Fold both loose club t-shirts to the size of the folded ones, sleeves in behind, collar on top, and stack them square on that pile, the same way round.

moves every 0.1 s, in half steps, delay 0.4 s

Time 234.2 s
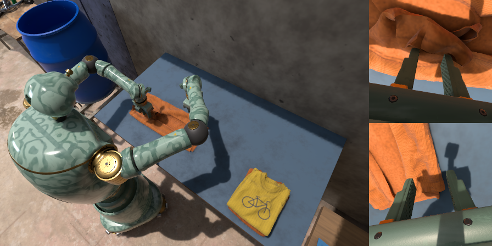C558 R496730412500600500560500580044e498661340 L426747420500600500580500439032e364676454

L528498534
L527500536
L525500535500500500500
L523498534497500501500
L519494534496500505503
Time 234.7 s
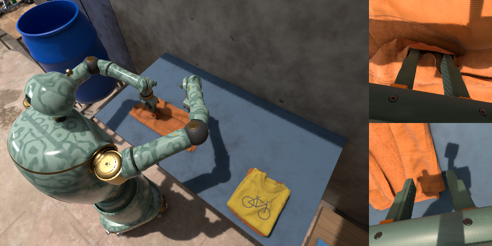C558 R496730412500600500560500580044e498661340 L433746430500600500580500439032e367676453

L515486532493500505500
L513478529491500505500
L508476524494500504500
L504474520498500504505
L499472515
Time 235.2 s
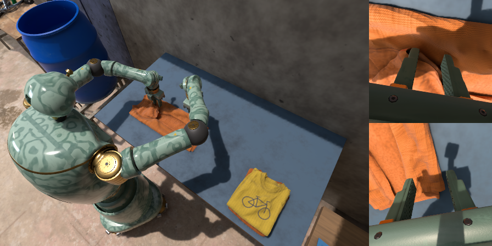C558 R496730412500600500560500580044e498661340 L440746439498600498580500439035e371678450

L496470513
L492470512
L489472508
L493482505
hold
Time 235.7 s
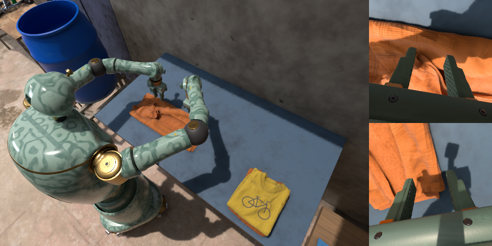C558 R496730412500600500560500580044e498661340 L442740446495600493580500440040e374675449

hold
R482496491500510500500 L496498500
R462494481500520500500 L493498505500500500503
R451492478500524500500 L489498508
R447492476500526500500 L489500508
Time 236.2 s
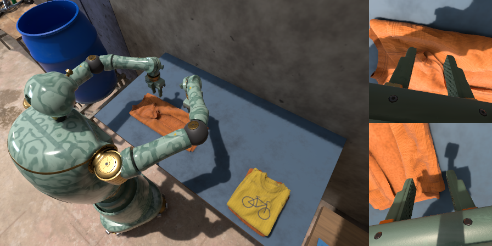C558 R496730412500600500560500580044e498661340 L441735448495600494580500440040e372672450

R442492478500528500500 L489500508
R436494480500530500503 L488500510
R434494481498532499500 L488500510
R430494483498534499500 L486500511
R426496488500536500500 L486498511498500499500
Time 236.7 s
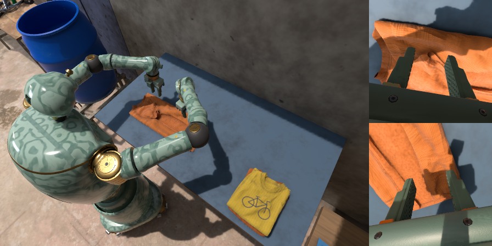C558 R486729407500600500573499569044e499661337 L439735449495600494580500440043e370672451

R422498491499538502500 L484498510498500499503
R424498496499538502500 L484500510
R423498502500538500503 L484500510
R422498509500538500500 L484498510
R423498516500538500500 L484498510e485492508
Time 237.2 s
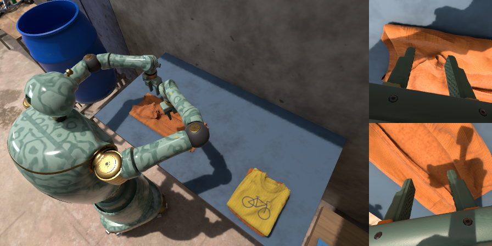C558 R468728403501600500590499543047e498661339 L436735452495600493580500439043e367673453

R424498523502538501500 L482500509
R425502530503538499500 L480500508
R426506533505536498500 L483502507
R427512535508536497500 L483506507
R425518539508536497500 L483510507
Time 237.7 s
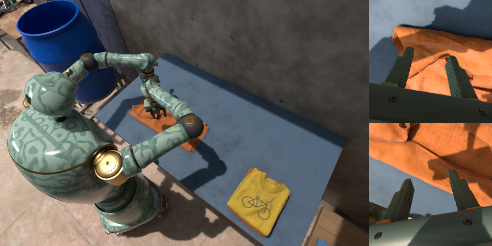C558 R445727406500600500600500505050e491665353 L431735456495600493580500440046e362672456

R425524539508534497500 L483510507500500500503
R426526537510532498500 L483510507
R428528538510530498500 L483512507
R431528535507528499500 L484512505
R436528535507528499500 L484512505
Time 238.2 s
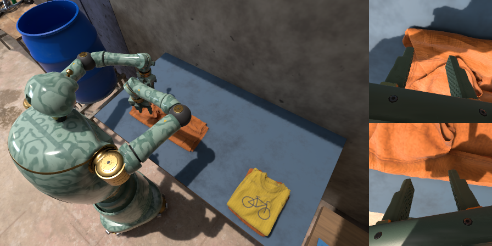C558 R427730415503600504597498474050e480670367 L427736458495600493580500439046e358673457

R441528533505524498500 L487512505
R450524529505520498500 L489510504
R470514516504512500500
hold
hold
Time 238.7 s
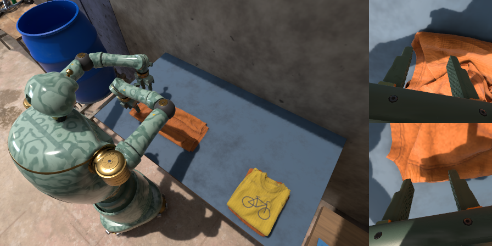C558 R406738426507599510584499446050e460678381 L422740460495600493580499440049e354675459

hold
R498512499 L497512501
R498524499501500498500 L496526503500498500500
R498530499 L496532505
R498528499 L496530505
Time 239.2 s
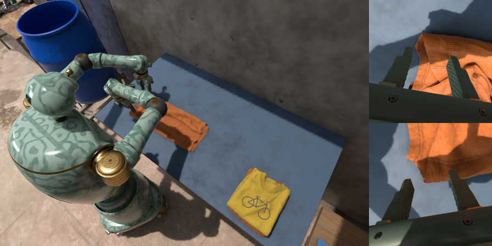C558 R401741429508599511580500440050e455680382 L421741460495600493580500439049e353676459

R499528497 L496528505502500501500
R499526497 L498526504
R499516497 L499516502
L498506499
hold
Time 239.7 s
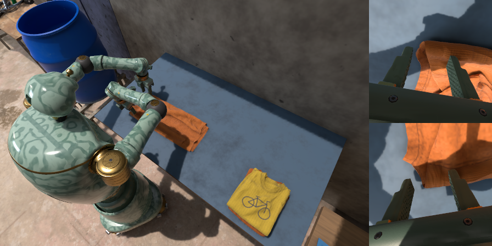C558 R400747429509599511580500440050e454683382 L420747461495600492580500440049e353679458

hold
hold
R500500500 L500500500
R500502500 L500502500
R500504500 L499506497
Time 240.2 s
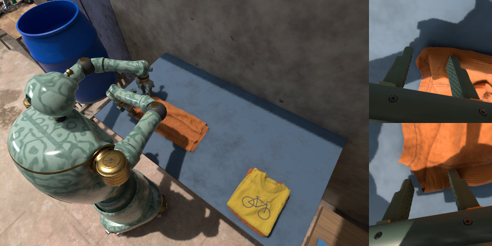C558 R400751429509599511580500440050e454685382 L420751462494600493580500440049e353682458

R500506500 L499506497
R501506498 L501504498
R504504495500500500491 L504504497500500500492
R507502495 L505504494
R507502495500500500491 L507504495500500500491
R507504495 L507504495
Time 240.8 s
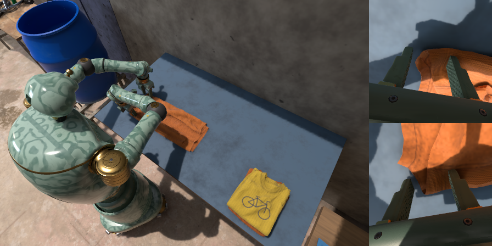C558 R400752429509599511580500440050e454686382 L420753462495600493580500440049e353682458

R508504493500500500492 L505504494500500500492
R513504491 L510504489
R517504488500500500490 L515504487500500500490
R514504489500500500490 L512506488502500501490
R508504493500500500493 L506506492501500503493
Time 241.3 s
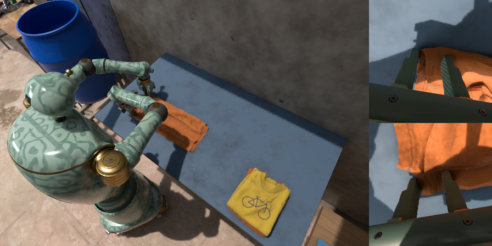C558 R402752428509599511580500440024e456686381 L422753460495600493580500440024e355683457

R504504497500502500493 L502504496499500502493
hold
L498506499
hold
hold
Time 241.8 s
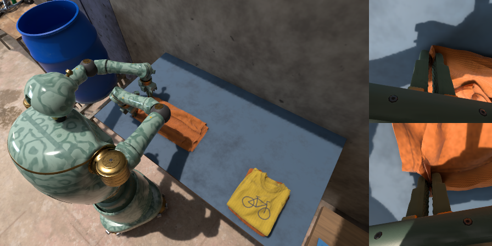C558 R405752426509599512580500440007e459686380 L424753458495600494580500440007e357683456

hold
hold
hold
hold
hold
L498504499
hold
hold
L498506499
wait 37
R503504499 L501504498
R506492496499498502500 L504492495
R511476492 L508476493500502500500
R515466487 L516464490500502500500
R516462486498500499500 L520458486
R521460484 L524458483
R528458480 L528458480
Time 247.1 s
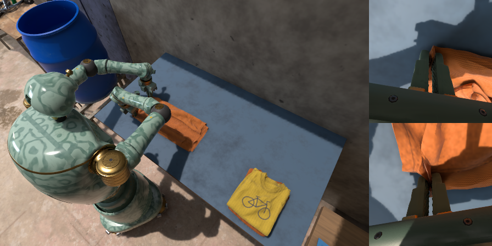C558 R405751426508599511580500440007e460686379 L425752458495600493580500440006e358683456

R530458479 L531458477
R534456477 L535456475
R537456476 L536456471
R539456475 L539456470
R538456472 L542456469
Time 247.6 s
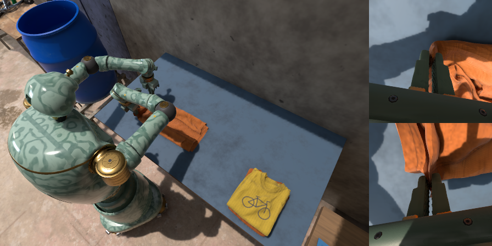C558 R411741422508599511580500440006e466679377 L430742454495600493580500440006e362677455

R537456474 L539456470
R537458474 L538456472
R537458476 L538458472
R537458476 L538458472
R535460475 L536460473
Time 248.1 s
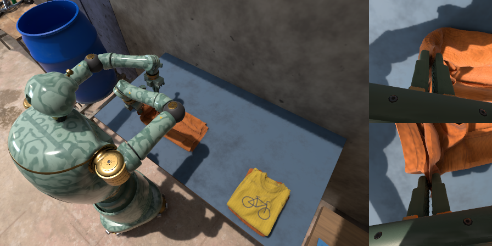C558 R420729415508599511580500440006e477671370 L441730447494600493580500440006e372670450

R533462474 L536462473
R532464476 L536464473
R530468479 L532468476
R529470481 L529470477
R527474482 L526474479
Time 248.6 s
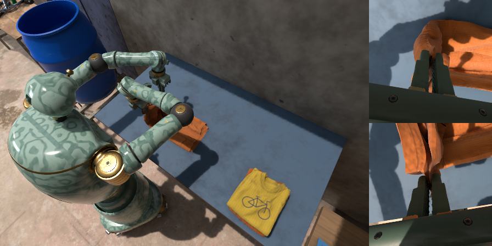C558 R431718408508599511580500440006e485663361 L451719440494600493580500440006e382664442

R521476484 L522476482
R512486490 L514486489
R504494495
hold
hold
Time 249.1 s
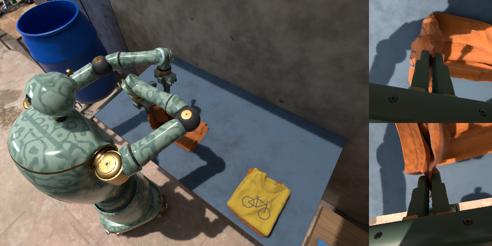C558 R439709402508599511580500440006e491658352 L460710433494600493580500440006e391660432

R498500499
hold
hold
hold
hold
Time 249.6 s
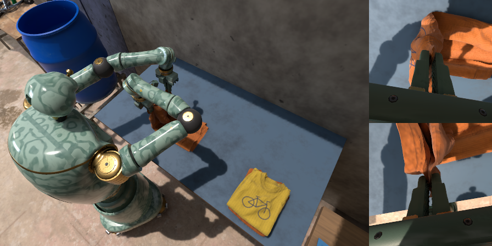C558 R441708401508599511580500440006e492656350 L462708432495600493580500440006e393659429

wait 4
R497498501 L497498501 B500499500
R495498502 L495498502 B501498500
R492498503 L493498501 B501496500
R491500505 L492500503 B501495500
R489500504 L489498504e489490513 B501495500
R487500503 L487498505 B501494500
R487498505 L486498506 B501493500
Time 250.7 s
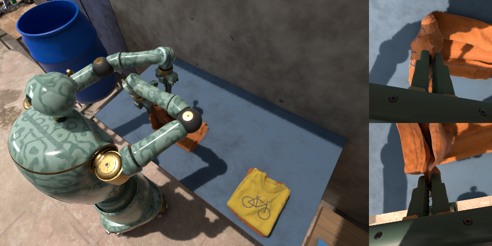C558 R440708401508599511580500440006e492656350 L462708432495600493580500440006e393659429

R486498506 L485500508 B502492500
R483498507 L483500507 B502491500
R480500508 L480498508 B502490500
R479500507 L480498508 B502489500
R478498509 L478498509 B502488500
